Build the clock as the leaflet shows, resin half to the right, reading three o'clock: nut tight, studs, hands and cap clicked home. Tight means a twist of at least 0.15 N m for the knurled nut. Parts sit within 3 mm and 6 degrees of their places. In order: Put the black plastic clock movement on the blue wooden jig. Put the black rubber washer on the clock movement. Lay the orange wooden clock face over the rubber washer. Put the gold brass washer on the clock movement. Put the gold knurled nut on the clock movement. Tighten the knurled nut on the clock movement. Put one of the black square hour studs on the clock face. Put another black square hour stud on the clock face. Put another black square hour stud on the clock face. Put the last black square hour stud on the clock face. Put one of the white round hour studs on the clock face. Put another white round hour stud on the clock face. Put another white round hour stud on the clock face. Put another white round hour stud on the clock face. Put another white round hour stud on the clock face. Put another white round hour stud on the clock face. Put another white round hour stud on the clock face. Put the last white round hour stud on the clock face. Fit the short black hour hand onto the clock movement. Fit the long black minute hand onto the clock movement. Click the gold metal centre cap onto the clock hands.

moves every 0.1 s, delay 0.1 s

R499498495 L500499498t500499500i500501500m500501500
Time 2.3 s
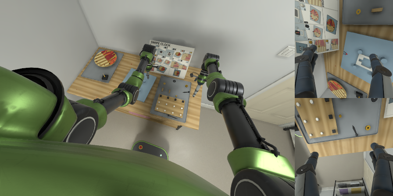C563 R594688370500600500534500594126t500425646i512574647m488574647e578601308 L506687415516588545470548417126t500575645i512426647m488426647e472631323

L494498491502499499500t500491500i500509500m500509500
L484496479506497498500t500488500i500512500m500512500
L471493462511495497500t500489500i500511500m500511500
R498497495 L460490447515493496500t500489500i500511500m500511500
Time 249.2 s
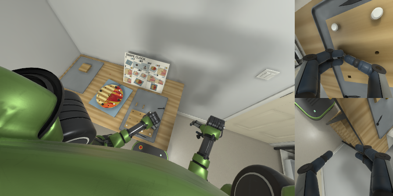C563 R588713296475591535448458574056t500463645i512536647m488536647e548654216 L509739305524595480427531561001t500509630i512491631m488492631e442654258

hold
L499501499
hold
hold
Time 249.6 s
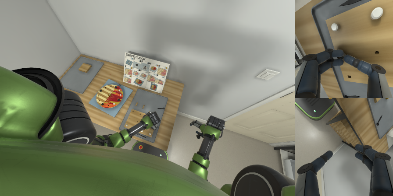C563 R588713296475591535448458574056t500463645i512536647m488536647e548654216 L509739305524595480427531561000t500509630i512491631m488493631e442654258

hold
hold
L500498499
L500495499
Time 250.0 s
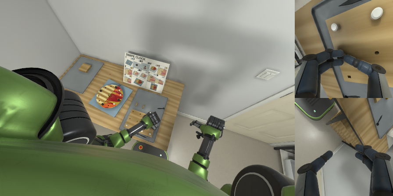C563 R588713296475591535448458574056t500463645i512536647m488536647e548654216 L509740305524595480427531561000t500509630i512491631m488493631e442654258

L500492499
L499489500
L499486500
L499485500
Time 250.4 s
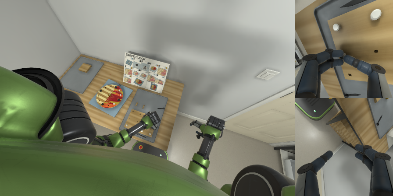C563 R588713296475591535448458574056t500463645i512536647m488536647e548654216 L509737305524595480427531561000t500508629i512491631m488493631e441654257

L500488499
hold
hold
hold
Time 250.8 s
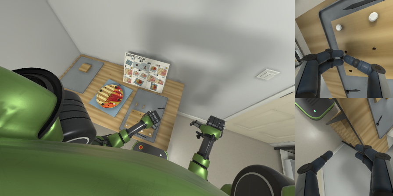C563 R588713296475591535448458574056t500463645i512536647m488536647e548654216 L509734305524595480427531561000t500508629i512491631m488493631e441654257

hold
L498491500
L495482501
L485471506499500499500
L472464512
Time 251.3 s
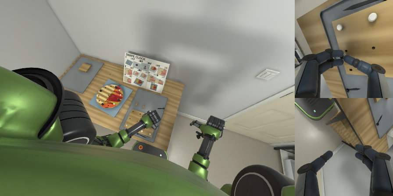C563 R588713296475591535448458574056t500463645i512536647m488536647e548654216 L509732305524595480427531561000t500508629i512491631m488493631e440654256

L455463520498500499500
L441466526499500498500
L430477530499500498500
L424487533499500498500
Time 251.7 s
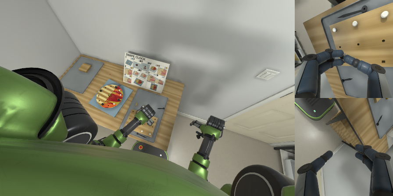C563 R588713296475591535448457574056t500463645i512536647m488536647e548654216 L498721310525594479428533561000t500508629i512491631m488493631e437653250

L421494535499500499500
L420498535499500499500
L419500536499500499500
L419500536
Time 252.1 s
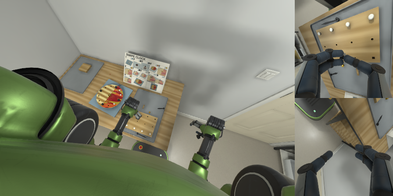C563 R588713296475590535448457574056t500463645i512536647m488536647e548654216 L475718321528593477429536560000t500508629i512491631m488493631e444652243

L418501536499500500500
L417500537499500500500
L417501537499500499500
L417500537499500499500
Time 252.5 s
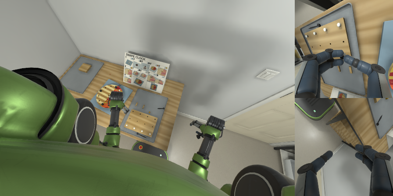C563 R588713296475591535448457574056t500463645i512536647m488536647e548654216 L451718332530592475429539559000t500508629i512491631m488493631e452654250

L418500536499500499500
L420502535
L428510532499500500500
L440520526499500500500
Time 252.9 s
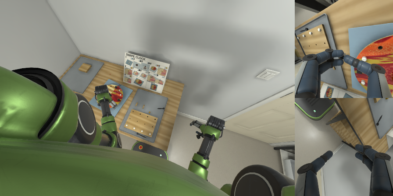C563 R588713296475591535448458574056t500463645i512536647m488536647e548654215 L426718343532591474430541558000t500508629i512491631m488493631e450655266

L459525518
L475525510
L488518504
L496510501
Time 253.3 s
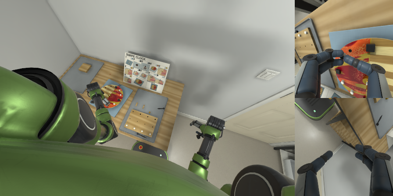C563 R589713295475591534448458574056t500463645i512536647m488536647e549654215 L411725350533590473430543558000t500508629i512491631m488493631e444654279

hold
hold
hold
hold
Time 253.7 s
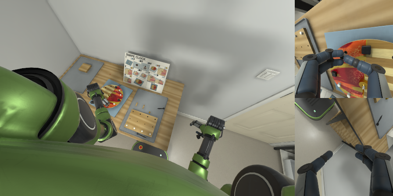C563 R588713296475591535448458574056t500463645i512536647m488536647e548654215 L410727351532591473430542558000t500508629i512491631m488493631e443653280

hold
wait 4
L501502498500500499500
L503505498
L503507498
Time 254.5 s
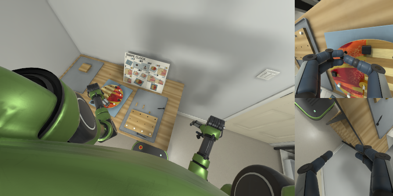C563 R588713296475591535448458574056t500463645i512536647m488536647e548654215 L410728351532591473430542558000t500508629i512491631m488493631e443653280

L502507499
L501506499
L500505499
L500504499
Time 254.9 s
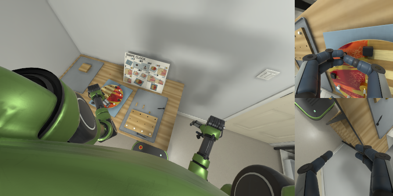C563 R588713296475591534448458574056t500463645i512536647m488536647e549654215 L411730350533590473431543558000t500508629i512491631m488493631e443653280

hold
hold
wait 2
L500501499
L500504499
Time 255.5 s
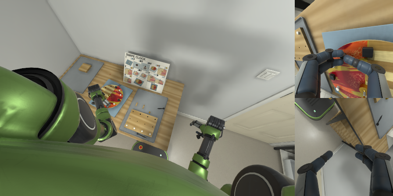C563 R588713296475591534448458574056t500463645i512536647m488536647e549654215 L411731351533591473430543558000t500508629i512491631m488493631e443653280

L500505499
L500505499
hold
hold
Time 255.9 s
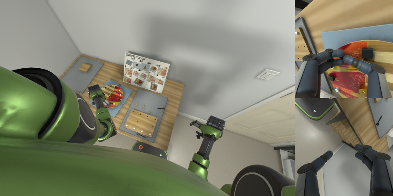C563 R588713296475591535448458574056t500463645i512536647m488536647e548654215 L411732351533590473431543558000t500508629i512491631m488493630e443653281

L501500499
L501498499
L501496499
L500495499
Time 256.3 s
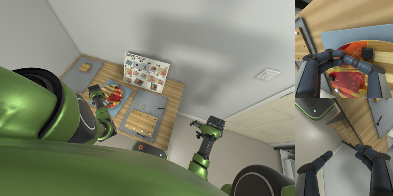C563 R588713296475591534448458574056t500463645i512536647m488536647e549654215 L411732351533591473430543558000t500508629i512491631m488493630e443653281

hold
hold
hold
hold
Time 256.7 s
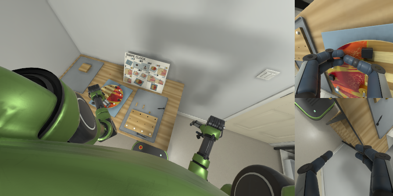C563 R588713295475591534448458574056t500463645i512536647m488536647e549654215 L411731351533590473431543558000t500508629i512491631m488493631e443653280

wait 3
L501500499t500500499i500501499m500500499
L501502499t500506500i500495500m500494500
Lt500513500i500489500m500487500
Lt500514501i500487500m500486500
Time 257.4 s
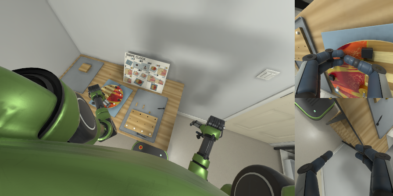C563 R588713295475591534448458574056t500463645i512536647m488536647e549654215 L411732351533591473430543558001t500510628i512490631m488492630e443653281

Lt500514501i500487500m500486500
L500499498t500512502i500493500m500493500
L500497498t500511502i500498500m500497500
L499494499t500510503
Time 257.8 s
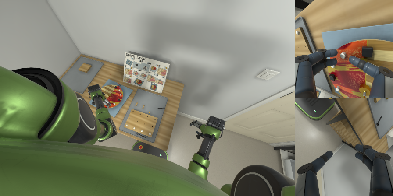C563 R588713296475591535448457574056t500463645i512536647m488536647e548654216 L410731351533591473430542558026t500521627i512477631m488478630e443653281

L499488499
L500480499t500506503
L501471498t500501501
L505465499t500495500
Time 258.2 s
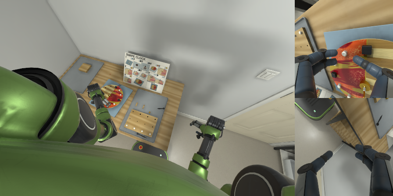C563 R589713296475591534448458574056t500463645i512536647m488536647e549654215 L411727351533591473430542558034t500529630i512478631m488478630e443653280

L519469510500500501500t500494499
L537479521501500501500
L556489526501500502500
L568495522502500502500
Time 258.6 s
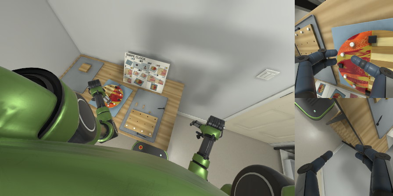C563 R588713296475591535448458574056t500463645i512536647m488536647e549654216 L417719354532591474430541558029t500524630i512478631m488478630e445654279

L571498499502500503500
L568499473503500503500
L558499448504500504500
L547498433505500504500
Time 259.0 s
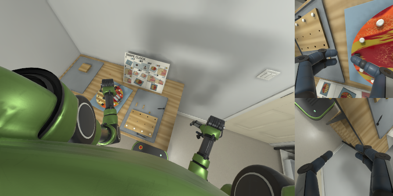C563 R588713295475591534448458574056t500463645i512536647m488536647e548654215 L438719354528593475429537559029t500524630i512478631m488478630e449654274

L533499423506500506500
L521499418507500507500
L513501416507500507500
L509505418505500506500
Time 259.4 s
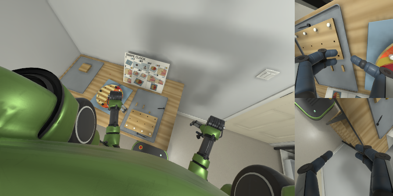C563 R588713296475591535448458574056t500463645i512536647m488536647e548654216 L448718332522596482426528561029t500524630i512478631m488478630e452654249

L512514430501500501500
L516524446497500496500
L516528466495500494500
L511527482
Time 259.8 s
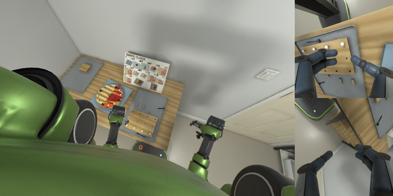C563 R588713296475590535448457574056t500463645i512536647m488536647e548654216 L452723311520597483426526562029t500524630i512478631m488478630e449647227

L506519492497500497500
hold
hold
hold
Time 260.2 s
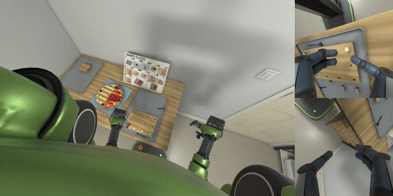C563 R588713296475591535448458574056t500463645i512536647m488536647e548654216 L455729308524595480427531561029t500524630i512478631m488478630e449647225

hold
hold
hold
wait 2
L500510500t500495500i500505500m500505500
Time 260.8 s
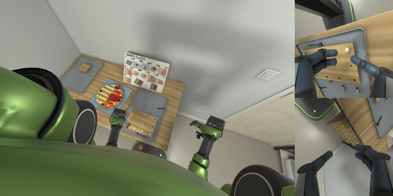C563 R588713296475591535448458574056t500463645i512536647m488536647e548654216 L455729308524595480427531561029t500524630i512478631m488478630e449647225

L500519500
L500526500t500495500i500505500
L500526500t500495500i500504500m500505500
L500522500t500496498i500503499m500502499
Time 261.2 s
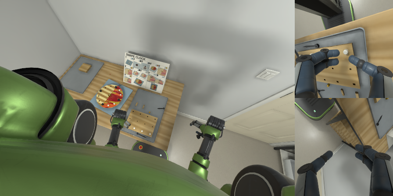C563 R588713296475591535448458574056t500463645i512536647m488536647e548654216 L455734308524595480427531561019t500519630i512483631m488482630e449647227

L500517499t500498500i500502500m500503500
Lt500496498i500503499m500503499
L500505499t500500501i500501501m500501501
hold
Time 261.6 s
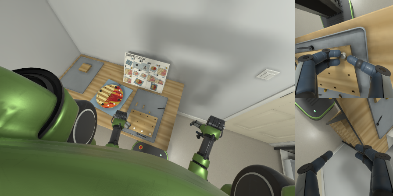C563 R588713296475591535448458574056t500463645i512536647m488536647e548654216 L455739308524595480427531561012t500515629i512486630m488486630e449648229

hold
hold
Lt500496501i500506500m500505500
hold
Lt500496501m500505500
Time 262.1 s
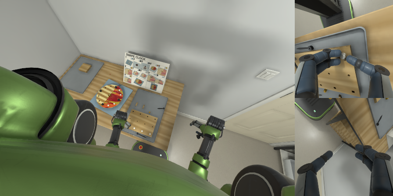C563 R588713296475591535448458574056t500463645i512536647m488536647e548654216 L455740308524595480427531561008t500513629i512488631m488487631e449648229

Lt500496501i500506500m500505500
Lt500500501i500506499m500505499
Lt500501500i500505499m500506499
Lt500498498i500502498m500502498
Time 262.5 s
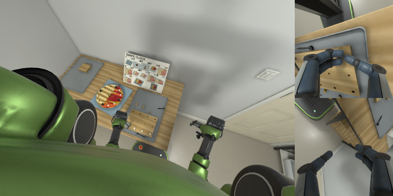C563 R588713296475591535448457574056t500463645i512536647m488536647e548654216 L455739308524595480427531561001t500510630i512492632m488491631e449648229

Lt500497498i500502498
hold
hold
L500501499
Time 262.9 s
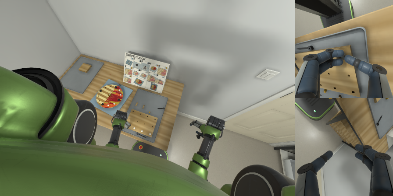C563 R588713296475591535448458574056t500463645i512536647m488536647e548654216 L455740308524595480427531561001t500510629i512492631m488491631e449648229

hold
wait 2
L499500500
L499497499
L500494499
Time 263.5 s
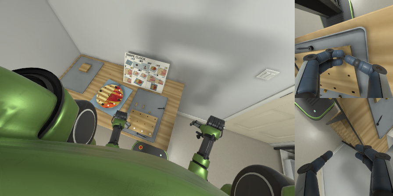C563 R588713296475591535448457574056t500463645i512536647m488536647e548654216 L455740308524595480427531561001t500510629i512492631m488491631e449648229

L500491499
L500487500
L500485500
L500486500
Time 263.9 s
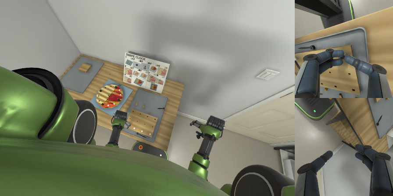C563 R588713296475591535448458574056t500463645i512536647m488536647e548654216 L455737308524595480427531561000t500509629i512492631m488491631e449648228

L500490499
hold
hold
hold
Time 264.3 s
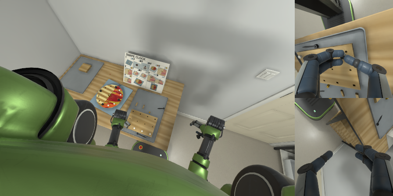C563 R588713296475591535448458574056t500463645i512536647m488536647e548654216 L455734308524595480427531561000t500509629i512492631m488491631e449647227

hold
L499492500501500500500
L496483502502500501500
L489472508505500505500
L480465518507500509500
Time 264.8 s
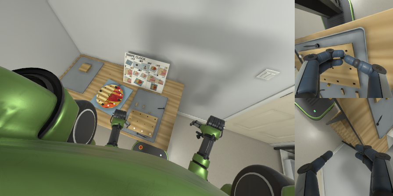C563 R588713296475591535448458574056t500463645i512536647m488536647e548654216 L455732308524595481427530561000t500509629i512492631m488491631e449647226

L474463534508500510500
L471465550
L474475566501500501500
L478485577495500495500
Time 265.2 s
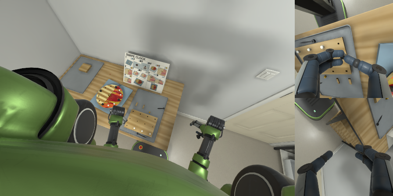C563 R588713296475590535448457574056t500463645i512536647m488536647e548654216 L448722317515598488425520563000t500509629i512492631m488491631e450648228

L478494582492501491500
L474497583491501490500
L464498578492500491500
L454498572494500493500
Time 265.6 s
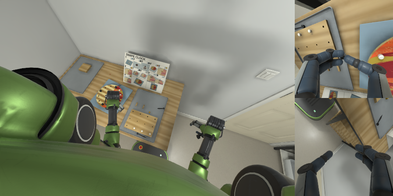C563 R588713296475591535448458574056t500463645i512536647m488536647e548654216 L441718340522596482427529562000t500509629i512492631m488491631e452655254

L444498563496500495500
L436497554498500496500
L428498537498500497500
L423498519
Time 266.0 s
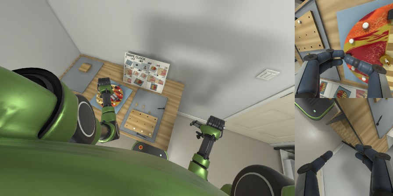C563 R588713295475591535448458574056t500463645i512536647m488536647e548654215 L426718361529593476429538560000t500509629i512493631m488491631e446653281

L421499496499500499500
L423501480499500499500
L433510481499500499500
L446519491499500499500
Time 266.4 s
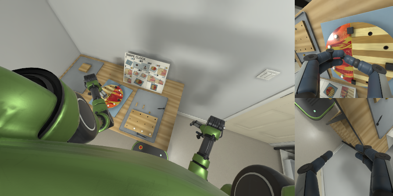C563 R588713295475591534448458574056t500463645i512536647m488536647e549654215 L403718364531591474430541559000t500509629i512493631m488491631e437650291

L464525500
L479525504
L491518503
hold
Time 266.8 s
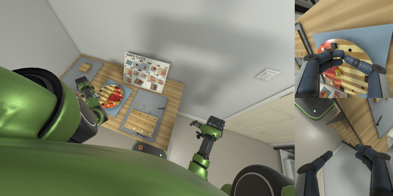C563 R589713296475591535448458574056t500463645i512536647m488536647e549654215 L389725362533590473431543558000t500509629i512493631m488491631e429646298

hold
hold
hold
hold
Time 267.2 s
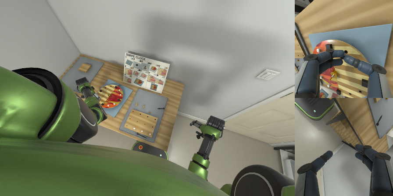C563 R589713295475591534448458574056t500463645i512536647m488536647e549654215 L388727363532591473431542558000t500509629i512493631m488491631e428645298

L500499499
hold
hold
hold
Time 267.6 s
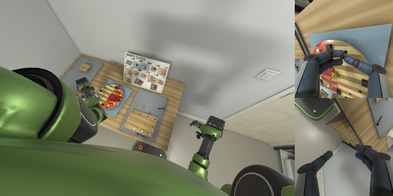C563 R589713295475591534448458574056t500463645i512536647m488536647e549654215 L388727363532591473430542558000t500509629i512493631m488491631e428645298

hold
hold
hold
L501499498
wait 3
L502502498
L503505497
L503506497499500500500
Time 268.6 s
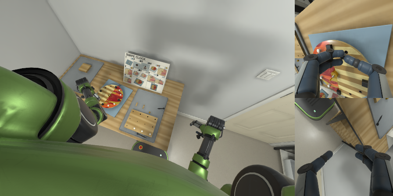C563 R589713295475591534448458574056t500463645i512536647m488536647e549654215 L388727362532591473430542558000t500509629i512493631m488491631e428646298

L502506498
L501505499
L501505499
L500504499
